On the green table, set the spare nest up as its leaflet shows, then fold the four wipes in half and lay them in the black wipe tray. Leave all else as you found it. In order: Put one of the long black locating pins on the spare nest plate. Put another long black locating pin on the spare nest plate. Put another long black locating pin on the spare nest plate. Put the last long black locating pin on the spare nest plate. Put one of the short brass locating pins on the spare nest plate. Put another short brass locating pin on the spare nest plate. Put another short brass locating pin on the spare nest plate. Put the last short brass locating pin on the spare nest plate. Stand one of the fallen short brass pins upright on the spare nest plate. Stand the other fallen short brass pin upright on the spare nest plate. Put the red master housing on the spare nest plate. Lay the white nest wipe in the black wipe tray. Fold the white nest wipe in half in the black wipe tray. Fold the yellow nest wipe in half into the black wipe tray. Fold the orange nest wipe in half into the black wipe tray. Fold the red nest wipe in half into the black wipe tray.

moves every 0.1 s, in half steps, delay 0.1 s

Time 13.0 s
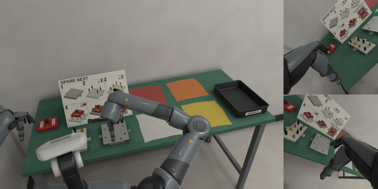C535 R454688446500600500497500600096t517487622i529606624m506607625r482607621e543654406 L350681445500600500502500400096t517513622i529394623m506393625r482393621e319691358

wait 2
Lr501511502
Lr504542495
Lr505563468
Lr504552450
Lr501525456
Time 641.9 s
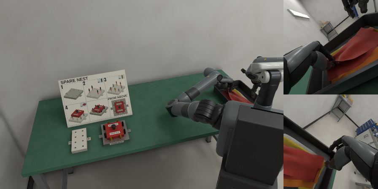C535 R667712534493600500597507524020t517521624i526571625m506544575r487541567e702630467 L640728575527596505407528477000t515462624i524450625m506455564r486458556e537715516

L504492498
L504490500499500503500
L504486500
L506484500499500503500
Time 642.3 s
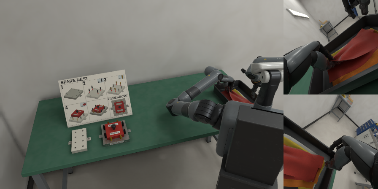C535 R667712534493600500597507524020t517521624i526571625m506544575r487541567e702630467 L641726575526597505406526477000t515462624i524450625m506455564r486458556e538714517

L506482500499500503500
L506480500500500504500
L509480501500500504500
L509482501498500505500
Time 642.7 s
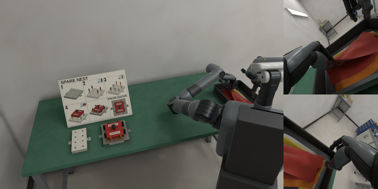C535 R667712534493600500597507524020t517521624i526571625m506544575r487541567e702630467 L642721575523597505406523477000t515462624i524450625m506455564r486458556e540711520

L511482500
L513484499499500503500
L513484501500500504500
L513484501500500504500
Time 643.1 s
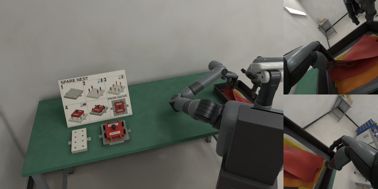C535 R667712534493600500597507524020t517521624i526571625m506544575r487541567e702630467 L645718574520598503405521477000t515462624i524450625m506455564r486458556e543709522

L513484501498500505500
L513484501498500505500
L513484499
L513486499499500503500
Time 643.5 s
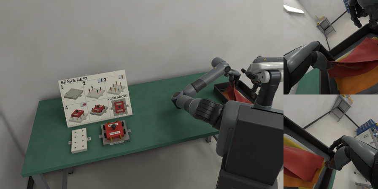C535 R667712534493600500597507524020t517521624i526571625m506544575r487541567e702630467 L647715575517599502404517477000t515462624i524450625m506455564r486458556e547707525

L511490500500500504500
L509490501
L506492500
L504494500
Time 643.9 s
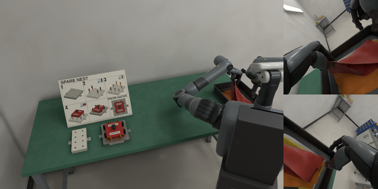C535 R667712534493600500597507524020t517521624i526571625m506544575r487541567e702630467 L650712575514599502404515477000t515462624i524450625m506455564r486458556e549705527

L502496499499500503500
L500498500
L500500500500500500500
hold
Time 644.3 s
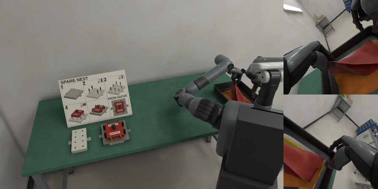C535 R667712534493600500597507524020t517521624i526571625m506544575r487541567e702630467 L650712575513599502404513477000t515462624i524450625m506455564r486458556e550704527

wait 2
L498500501
L498502501
L496502500
L493504499501500497500
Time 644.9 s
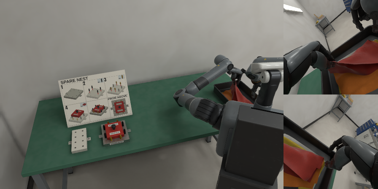C535 R667712534493600500597507524020t517521624i526571625m506544575r487541567e702630467 L650712575514599502404514477000t515462624i524450625m506455564r486458556e550704527

L490506498
L488506498501500497500
L488506498500500496500
L486510497
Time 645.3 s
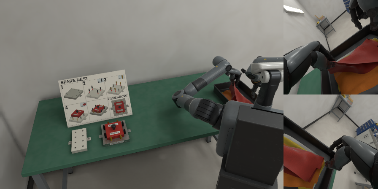C535 R667712534493600500597507524020t517521624i526571625m506544575r487541567e702630467 L647713575516599503404516477000t515462624i524450625m506455564r486458556e548705526

L484510498500500496500
L484510498
L487510499501500497500e478502490
L487512499500500496500
